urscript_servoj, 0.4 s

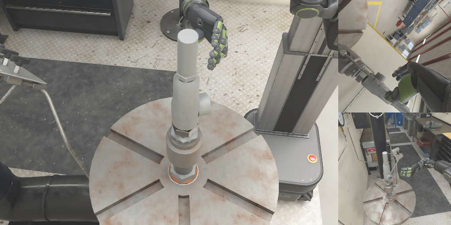R joints 155 5 -77 113 -74 107 -32, 396 -434 327, 95 -31 -2, 31 95 1, 44, tips 16 20 113, 25 80 114, 6 80 114, -11 81 111, -27 78 98. Torso joints 792. Camera 911 -417 868, -56 -9 -83, -14 99 -2
servoj([2.7059, 0.0955, -1.3404, 1.9699, -1.2845, 1.8620, -0.5519])
rq_move(121)
set_thumb([0.016, 0.020, 0.113])
set_index([0.025, 0.080, 0.114])
set_middle([0.006, 0.080, 0.114])
set_ring([-0.011, 0.081, 0.111])
set_little([-0.027, 0.078, 0.098])
set_torso([0.792])

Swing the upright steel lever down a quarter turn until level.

servoj([2.6983, 0.1128, -1.3302, 1.9475, -1.2822, 1.8681, -0.5718])
rq_move(120)
set_middle([0.006, 0.080, 0.113])
set_little([-0.028, 0.081, 0.097])
